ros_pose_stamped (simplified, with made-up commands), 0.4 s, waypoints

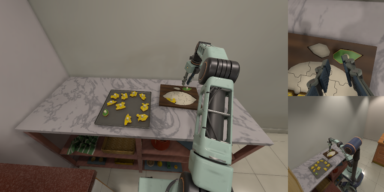R 719 -147 95, 17 4 -98, 32 -95 1, 29. Base. Camera 3 140 583, 74 5 -67, 6 -100 0
pose: {position: {x: 0.7188, y: -0.1467, z: 0.0951}, orientation: {x: -0.983, y: -0.161, z: -0.087, w: 0.007}}
gripper: {position: 0.0293}
base: {forward: 0.0000, left: 0.0000, turn_left: 0.000}

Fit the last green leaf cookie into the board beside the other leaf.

pose: {position: {x: 0.6594, y: -0.0206, z: 0.1035}, orientation: {x: -0.994, y: -0.059, z: -0.087, w: 0.001}}
gripper: {position: 0.0319}
base: {forward: 0.0000, left: 0.0001, turn_left: 0.000}
